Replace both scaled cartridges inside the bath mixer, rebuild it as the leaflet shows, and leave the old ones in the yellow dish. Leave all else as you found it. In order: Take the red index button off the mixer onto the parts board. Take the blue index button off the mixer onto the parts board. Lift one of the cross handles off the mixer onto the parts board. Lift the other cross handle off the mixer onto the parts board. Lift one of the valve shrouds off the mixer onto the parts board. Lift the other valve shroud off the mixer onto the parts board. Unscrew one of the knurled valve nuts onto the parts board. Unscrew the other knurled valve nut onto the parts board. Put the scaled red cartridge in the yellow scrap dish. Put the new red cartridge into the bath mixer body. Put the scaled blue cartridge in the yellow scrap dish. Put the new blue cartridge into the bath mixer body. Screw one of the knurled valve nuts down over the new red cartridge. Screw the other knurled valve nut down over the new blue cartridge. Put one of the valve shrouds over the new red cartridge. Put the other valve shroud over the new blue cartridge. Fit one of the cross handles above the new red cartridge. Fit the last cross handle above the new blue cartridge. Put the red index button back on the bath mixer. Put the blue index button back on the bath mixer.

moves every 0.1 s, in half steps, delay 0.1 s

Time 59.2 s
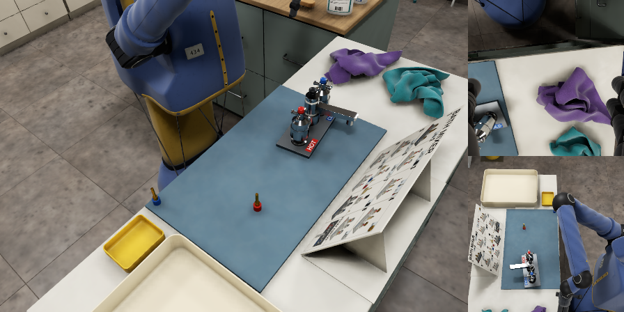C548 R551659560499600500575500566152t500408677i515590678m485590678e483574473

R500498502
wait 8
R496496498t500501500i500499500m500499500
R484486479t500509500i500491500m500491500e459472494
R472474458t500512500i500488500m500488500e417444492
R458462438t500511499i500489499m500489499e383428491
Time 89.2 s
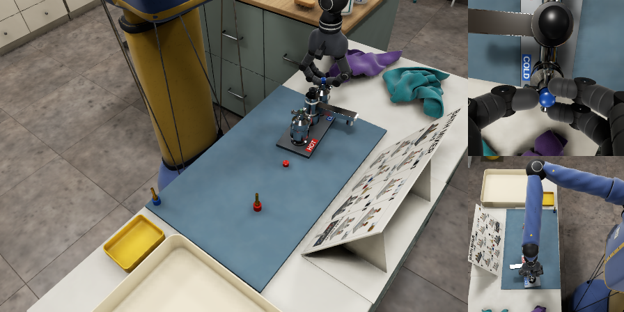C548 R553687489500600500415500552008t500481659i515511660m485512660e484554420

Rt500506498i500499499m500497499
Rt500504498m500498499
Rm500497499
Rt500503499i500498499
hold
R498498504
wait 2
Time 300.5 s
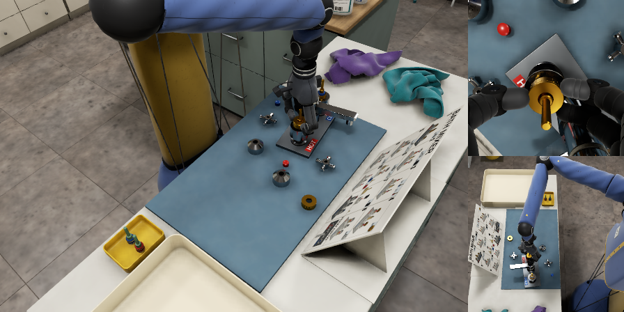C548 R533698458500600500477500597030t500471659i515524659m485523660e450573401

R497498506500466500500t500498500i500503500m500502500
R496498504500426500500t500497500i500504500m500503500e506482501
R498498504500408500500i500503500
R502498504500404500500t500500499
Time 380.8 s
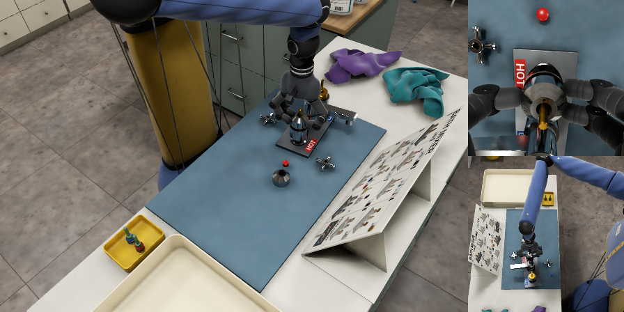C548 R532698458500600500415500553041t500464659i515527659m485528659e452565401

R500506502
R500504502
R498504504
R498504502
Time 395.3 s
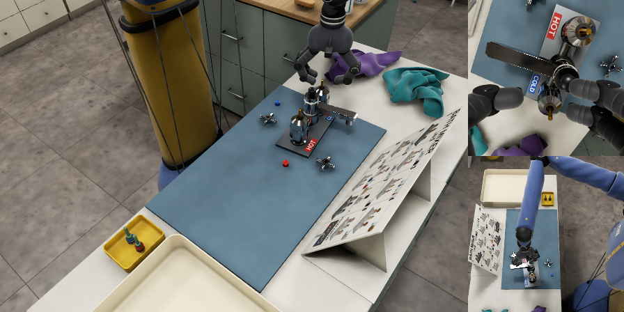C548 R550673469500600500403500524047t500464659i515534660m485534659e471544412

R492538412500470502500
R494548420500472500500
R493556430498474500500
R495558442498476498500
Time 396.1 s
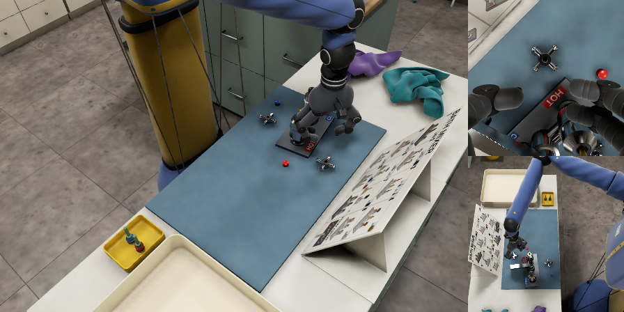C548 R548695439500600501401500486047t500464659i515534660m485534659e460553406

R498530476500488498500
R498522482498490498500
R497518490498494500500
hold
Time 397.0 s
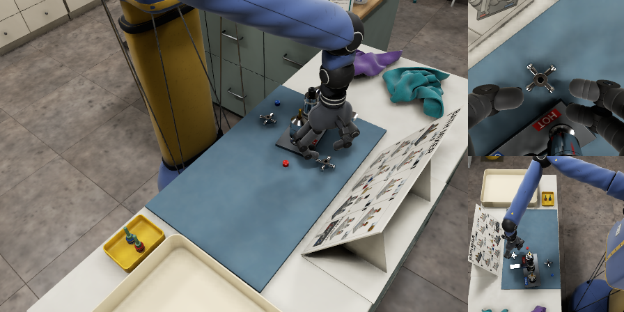C548 R548702433499600500403500477047t500464659i515534660m485534659e461556405

R500560500m500501501
R500556502
R498544504
R498528504
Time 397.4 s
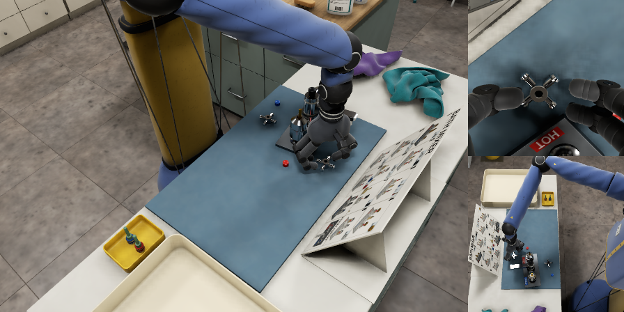C548 R548716433499600501403499477047t500464659i515534660m485534660e463567406

R500512502
hold
R500496502500500498500
Rt500504500i500496501m500496500
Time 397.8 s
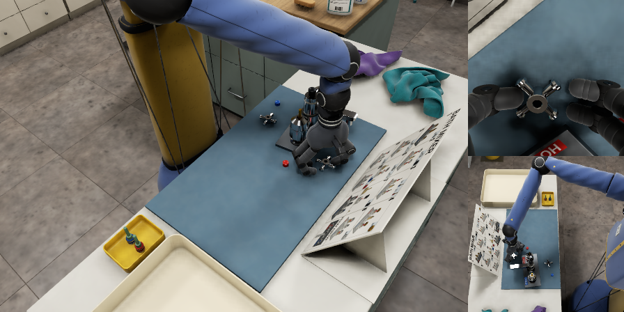C548 R548719433499600500403500477047t500464659i515534660m485534660e464568407

Rm500495500
Ri500495500m500495500
Rt500506500i500495500m500495500
Ri500495500m500495500
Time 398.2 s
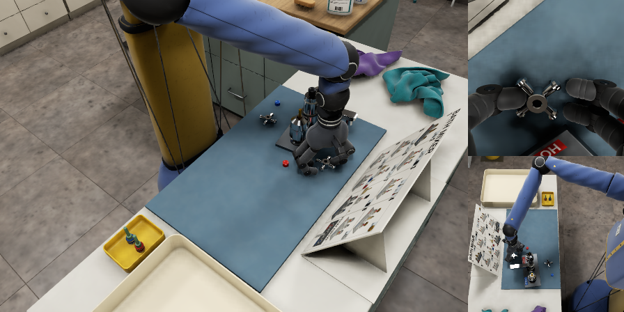C548 R548718433500600501403500477040t500467659i515530660m485530660e463568406

Rt500501500i500495500m500495500
Rt500498500i500499500m500495500
Rt500499500m500499500
Rt500503499i500497499m500499499
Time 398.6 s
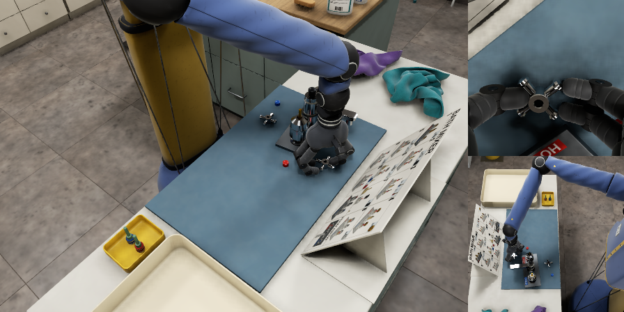C548 R548718433500600501403500477034t500470659i515526661m485525660e463568406

Rt500507497i500495498m500497498
Rt500509496i500493497m500495497
Rt500507497
Rt500507497i500492497m500494498
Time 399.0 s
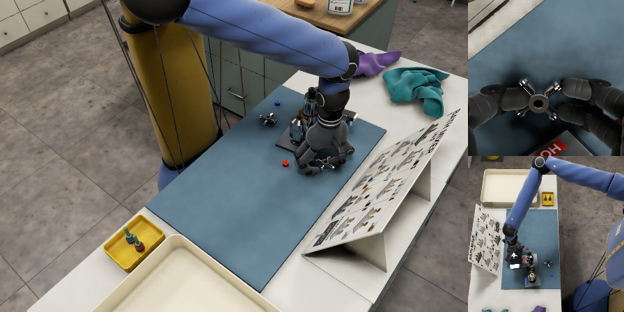C548 R548719433500600501403500477031t500472658i515526660m485524660e463568406

hold
hold
R495470511
R490442519
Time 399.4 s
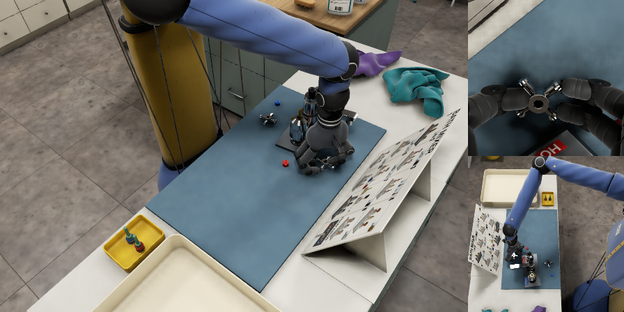C548 R548718433500600501403500477030t500472658i515525660m485524659e463568406

R483422530
R476414540e481442494
R474408545
R472408547
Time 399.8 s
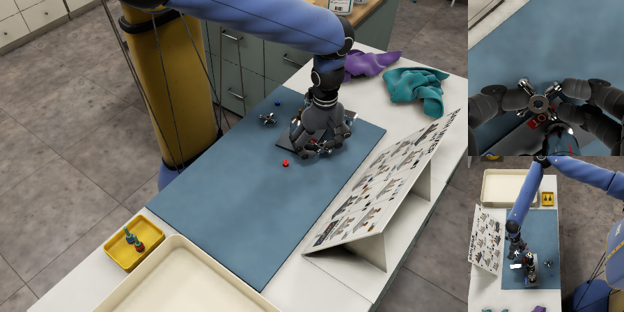C548 R544704438501600500403501477030t500472658i515525660m485524659e459558404

R470410549
R469414551
R467428553e484454500
R469446551e488464501
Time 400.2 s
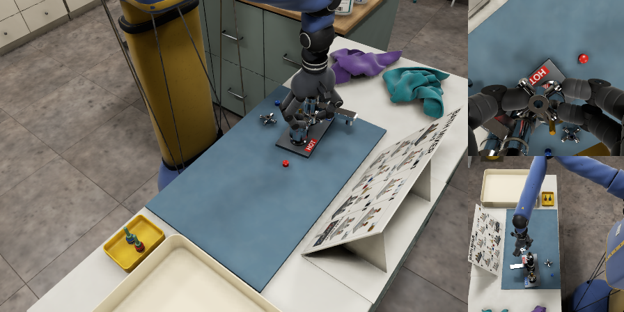C548 R537685448501600500403501477030t500472658i515525660m485524659e453545403

R474462545e492478501
R481476534500502502500
R492486517
hold
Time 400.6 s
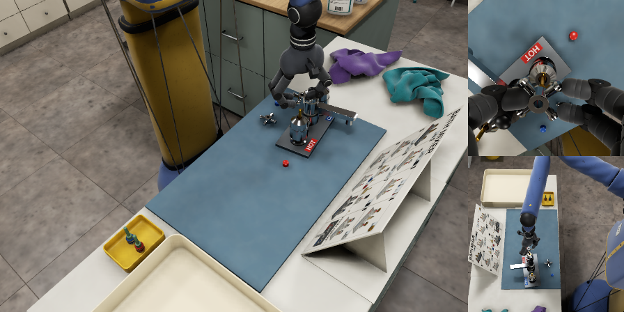C548 R531676457501600500403501477030t500472658i515525660m485524659e451539404

hold
hold
R500502504500496500500
R500506502500492500500
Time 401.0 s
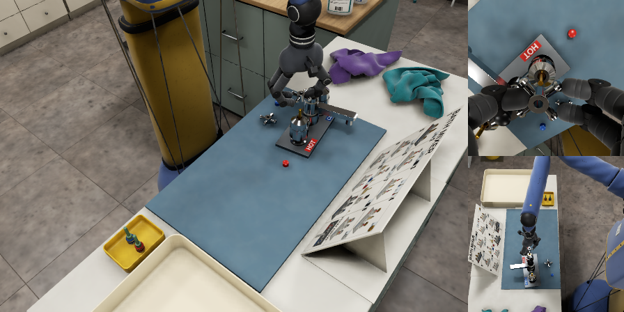C548 R531676457500600500403500478030t500472658i515525660m485524659e451539404

R500508502500492500500
R500508502500492500500
R500510502
R500510502500498500500
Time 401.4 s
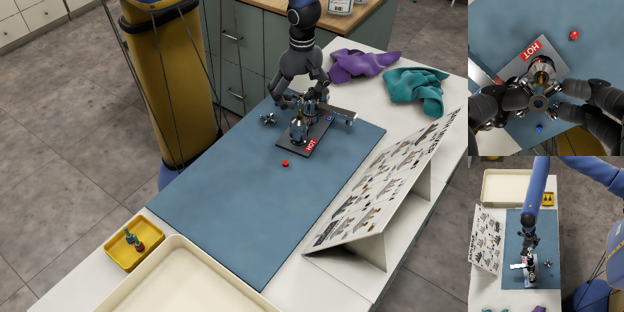C548 R531678457500600500404500472030t500472658i515525660m485524659e452540404

R500508502
R500506504
R500508504
R500508502
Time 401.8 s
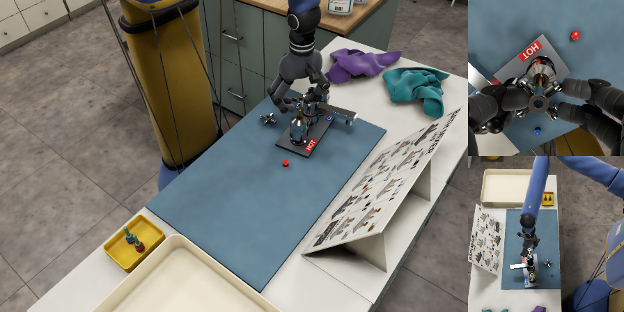C548 R531681457500600500404500471030t500472658i515525660m485524659e452542403

R500508502
R500508504
R500506504
R500504502
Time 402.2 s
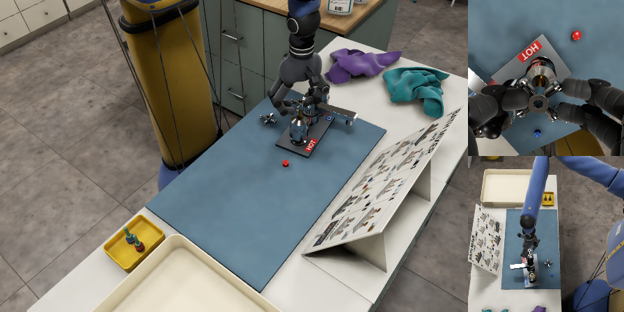C548 R531683457500600500404500471030t500472658i515525660m485524659e453544403

R500504502
R500504504
R500502504
R500502504
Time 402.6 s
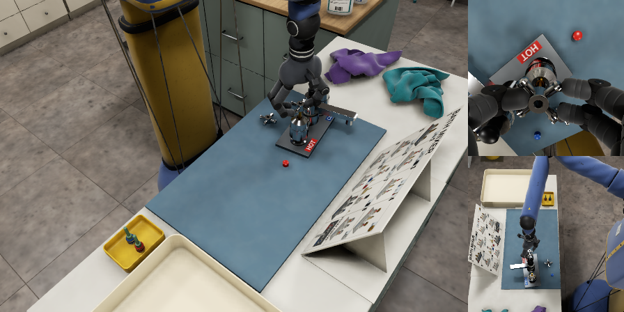C548 R531685457500600500404500471030t500472658i515525660m485524659e453545403

R500504502
R500504502
R500504504
R498508504
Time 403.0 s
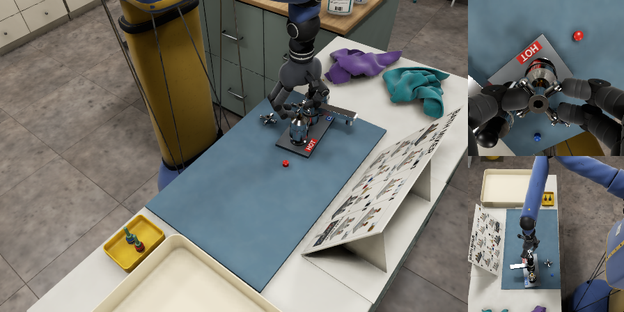C548 R531686457500600500404500471030t500472658i515525660m485524659e453546403

R498510504
R500508502
R500508502
R500508504
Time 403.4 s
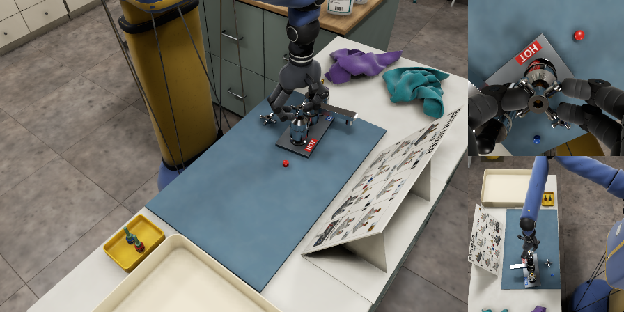C548 R531688457500600500404500471030t500472658i515525660m485523659e454547403

R500510504
R500508502e502506500
R500506502e502502500
R500504502
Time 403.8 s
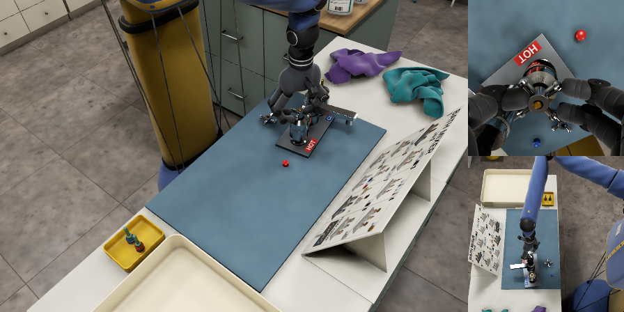C548 R531691457500600500404500471030t500472658i515525660m485523659e454549403

R500504504
R500502502
R500502502
R500502502
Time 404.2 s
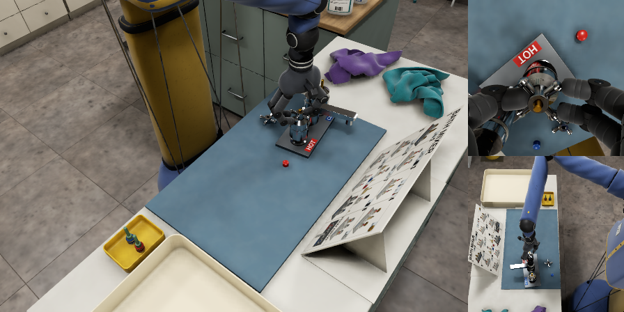C548 R531692457500600500404500471030t500472658i515525660m485523659e455550403

R500502504
hold
hold
R500498502
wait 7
Rt500506499i500492497
Rt500503499i500496498m500498499
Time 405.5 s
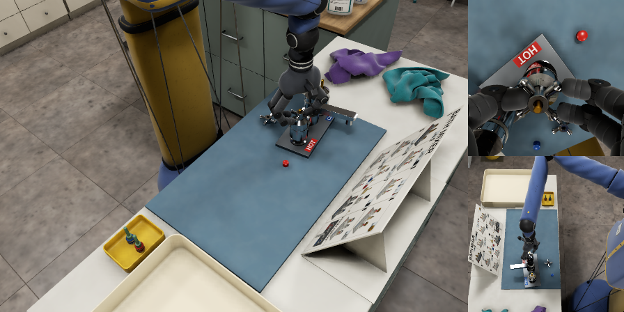C548 R531692457500600500404500471030t500472658i515525660m485523659e455550403

Rt500500499i500500501m500500501
Rt500499500i500502500m500502500
Rt500497500i500503500m500503500
Rt500496500i500504499m500504499
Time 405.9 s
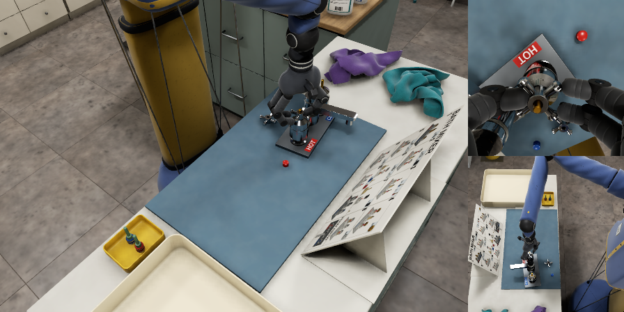C548 R531692457500600500404500471032t500470658i515526660m485524660e455550403

Rt500493501i500507500m500508500
R500496504
Rt500498501
R500486504i500501500
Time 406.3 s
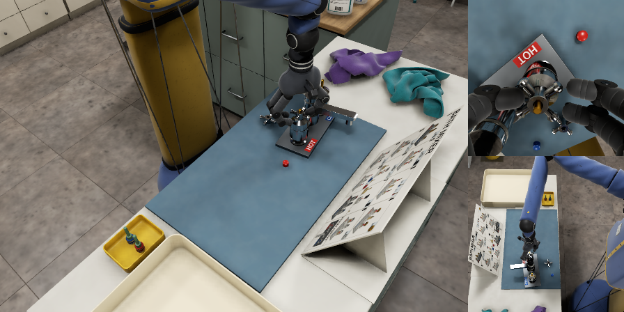C548 R531692457500600500404500471045t500464658i515532660m485531660e455550403

R500472504
R498458504500506500500t500501500
R498452504500516500500
R493458513500524500500
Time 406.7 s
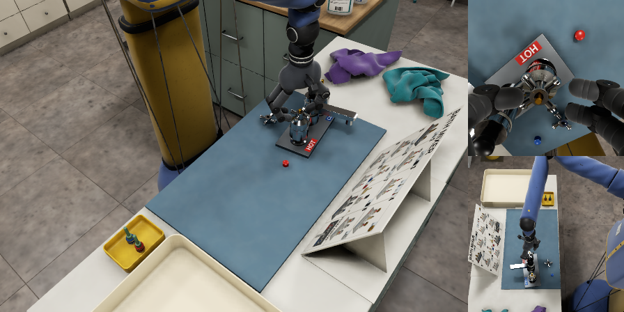C548 R531687457500600500404500473046t500465659i515533660m485533660e453546403

R488466521500532502500
R483478528500536502500
R479490534500538500500e496504498
R479498536500538500500
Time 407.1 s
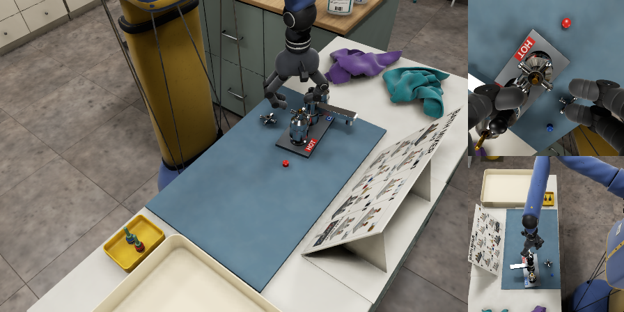C548 R528680460500600500400500495046t500465659i515533660m485533660e451544403

R479500536500538500500
R477500536500538500500
R475502536500536502500
R477506536500536502500
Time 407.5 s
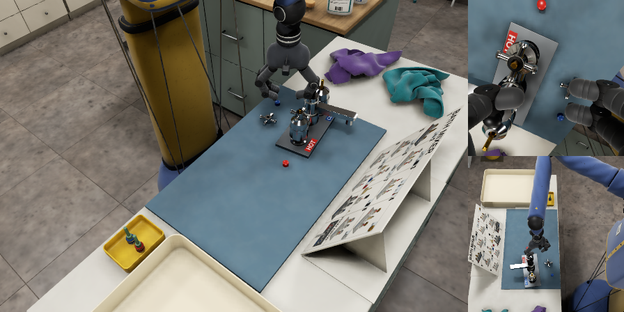C548 R522680468501600500404501528046t500465659i515533660m485533660e451547402

R479508536500538500500
R479508536500538500500e502516498
R479510534500536500500e504516500
R481518532500536500500e502524500
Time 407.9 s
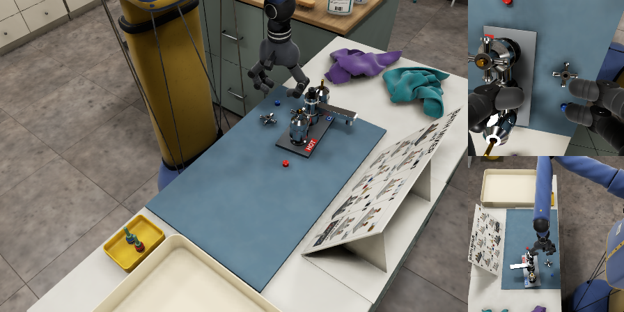C548 R517682475500600500416500554046t500465659i515533660m485533660e453550402

R484526526500538500500
R488530519500538502500
R490532517500536500500
R492536517500536500500
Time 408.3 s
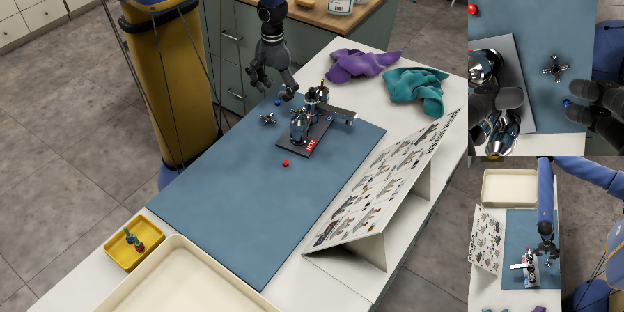C548 R514688480500600500432500573046t500465659i515533660m485533660e454556403

R492536517500536500500
R492536517500538500500
R489536515500538500500e498536500
R491532513500534500500
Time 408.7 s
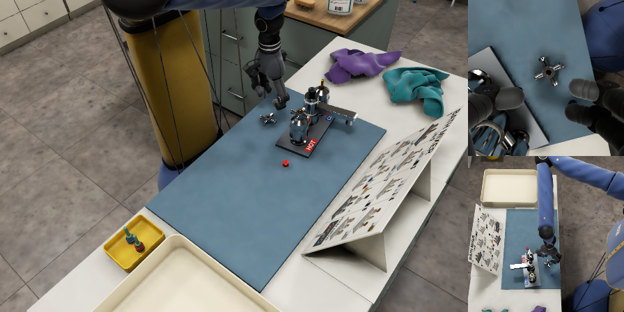C548 R512696483500600500455500589046t500465659i515533660m485533660e456565403

R493528513500530500500
R493520511500520500500
R499504506
hold
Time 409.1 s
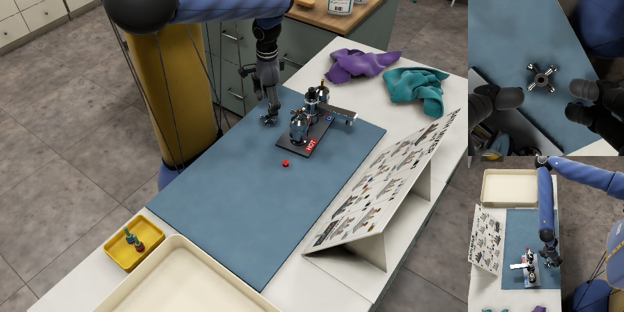C548 R511702485500600500476500597046t500465659i515533660m485533660e456571403

hold
R500502502
R498524502
R498546502
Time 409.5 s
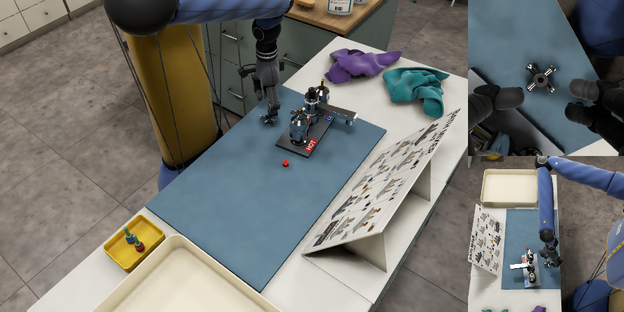C548 R511703485500600500476500597046t500465659i515533660m485533660e456571403

R500556502e498542502
R498556502e500540504
R498544502e496534502
R500526502
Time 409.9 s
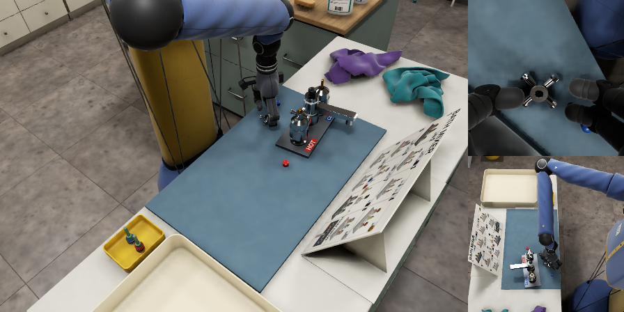C548 R510715485500600500476499597046t500465659i515533660m485533660e457580404

R500512504
R500502504498502500500
R500498502
hold
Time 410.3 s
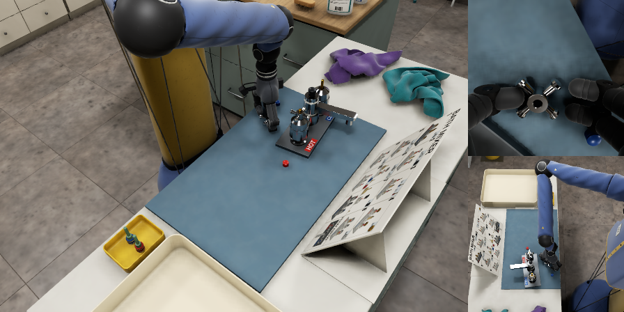C548 R510719485500600500477500597046t500465659i515533660m485533660e457583405

Rt500503500i500496500m500496501
Ri500495500
Rt500503500i500495500m500495500
Rt500506500i500495500m500495500
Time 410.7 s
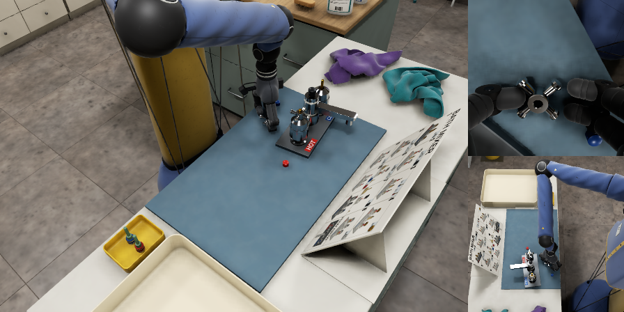C548 R510719485500600500477500597041t500467659i515531660m485531660e457583405

Ri500495500m500495500
Ri500495500m500495500
Rt500498500i500501500m500495500
Rt500501498i500498499m500498499
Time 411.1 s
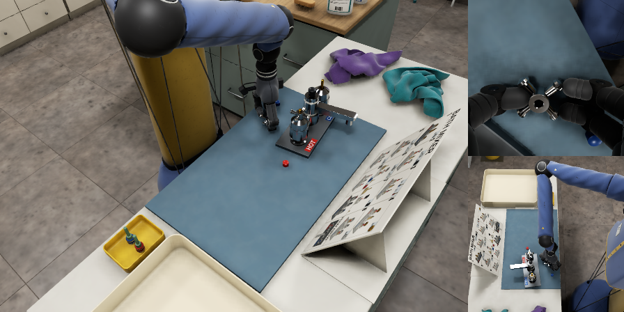C548 R510719485500600500477500597033t500471659i515526660m485526660e457583405

Rt500505497i500496498m500497498
Rt500507497i500494498m500497498
Rt500505498i500496498m500498498
Rt500506499i500494499m500496499
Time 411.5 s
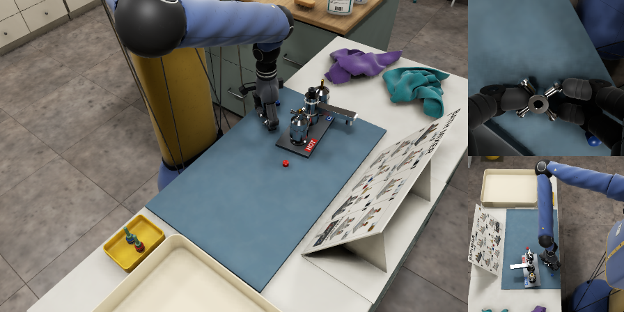C548 R510719485500600500477500597031t500471658i515526660m485524660e457583405

hold
hold
Rt500505498i500494498
R502494504
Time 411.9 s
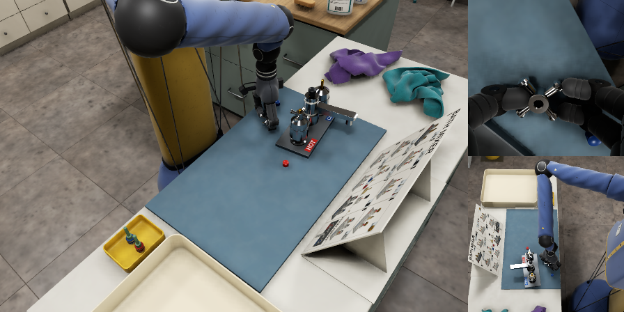C548 R510719485500600500477500597030t500472659i515526660m485524660e457583405

R508470503
R516442504
R531422509m500496498
R541412510500500500500t500507497i500493497m500495498e520436504
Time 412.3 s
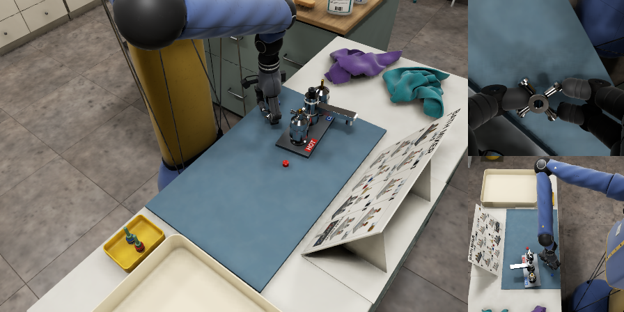C548 R513711485500600500477500597030t500472659i515526660m485524660e458579405

R551408511e527430508
R555408511t500508497i500492497m500494498
R555410511
R561410510m500495498
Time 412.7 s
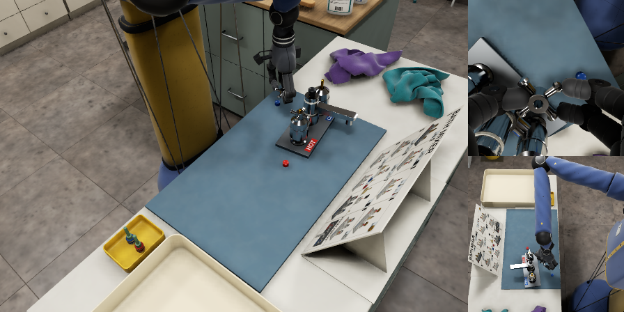C548 R524691487500600500477500597030t500472659i515525660m485523660e464565407

R572428513500502500500e538450521
R582448516e549462528
R584470514e549480532
R578488515e545498528
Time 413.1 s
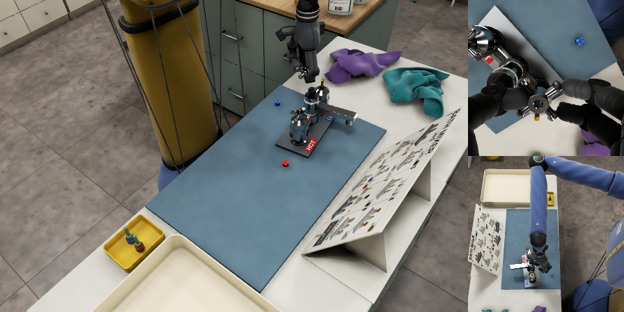C548 R540677490500600500477500597030t500472659i515525660m485523660e473553412

R561490510e534500523
R543490508
R519498506
hold
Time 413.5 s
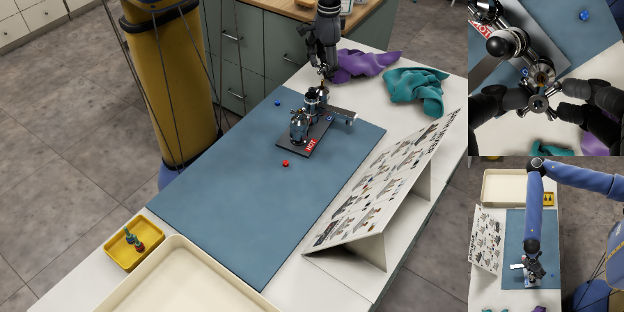C548 R552676492500600500478500597030t500472659i515525660m485523660e482552418

hold
hold
R500502502500494500500
R498506502500490500500
